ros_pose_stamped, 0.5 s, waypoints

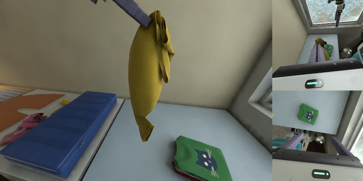R 340 -378 1251, 0 0 -100, 0 -100 0, 128. L 465 46 1397, 23 -79 -57, -97 -23 -7, 4. Base. Head 10 28. Camera 160 16 1346, 87 15 -47, 17 -98 0
right_pose: {position: {x: 0.3399, y: -0.3778, z: 1.2511}, orientation: {x: -1.000, y: 0.000, z: 0.000, w: 0.000}}
right_gripper: {position: 0.1280}
left_pose: {position: {x: 0.4651, y: 0.0462, z: 1.3974}, orientation: {x: 0.686, y: -0.561, z: 0.381, w: 0.262}}
left_gripper: {position: 0.0037}
base: {forward: 0.0000, left: 0.0000, turn_left: 0.000}
head: {pan: 0.175, tilt: 0.487}

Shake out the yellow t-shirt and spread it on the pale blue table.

right_pose: {position: {x: 0.3401, y: -0.3780, z: 1.2503}, orientation: {x: -1.000, y: 0.001, z: 0.000, w: 0.000}}
left_pose: {position: {x: 0.4804, y: 0.0481, z: 1.3976}, orientation: {x: 0.750, y: -0.472, z: 0.411, w: 0.211}}
left_gripper: {position: 0.0032}
head: {pan: 0.173, tilt: 0.489}
